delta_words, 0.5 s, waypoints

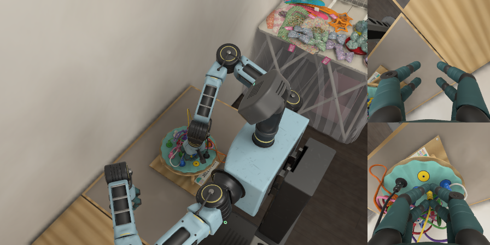R 39 1196 758, -7 98 16, -92 0 -40, 0, tips 19 -3 132, 19 8 133, -19 8 132, -19 -5 132. L -201 1130 507, 0 100 0, -98 0 -19, 30, tips 18 23 131, 19 -23 131, -19 -23 131, -19 23 131. Base. Camera 1360, 0 79 61, 100 0 0

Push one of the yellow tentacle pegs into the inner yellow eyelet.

R down 15 tipnear 4 tipright 2t500527482i500460471m500462473r500537472 L right 0t500500500i500500500m500500500r500500500 B500500500
